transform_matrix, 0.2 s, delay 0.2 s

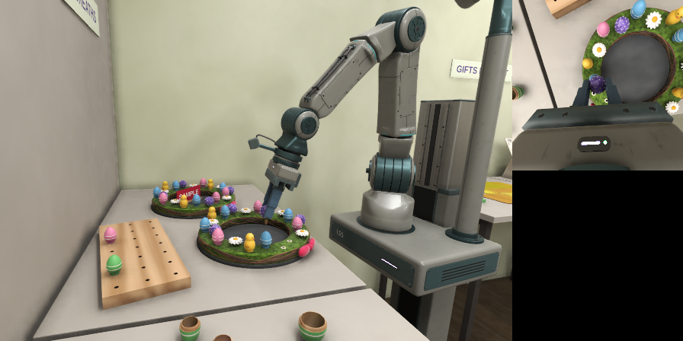R 467 19 126, 30 -7 -95, -22 -98 0, 28. Base. Camera 753 641 358, -37 -91 -19, -93 37 3
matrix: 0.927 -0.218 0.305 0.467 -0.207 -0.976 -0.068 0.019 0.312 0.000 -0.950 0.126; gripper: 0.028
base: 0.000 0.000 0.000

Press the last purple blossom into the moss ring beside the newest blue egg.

matrix: 0.928 -0.219 0.300 0.431 -0.208 -0.976 -0.068 0.044 0.308 0.001 -0.951 0.089; gripper: 0.017
